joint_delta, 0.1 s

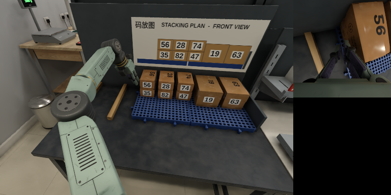R joints -38 98 84 50 70 78 9, 952 47 928, 28 -38 -88, -42 -87 25, 7. Torso joints 611. Base. Head -1 38. Camera 242 -2 1353, 79 -2 -61, -2 -100 0

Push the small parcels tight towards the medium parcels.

R508470516507508459428494 B500500500 E499500
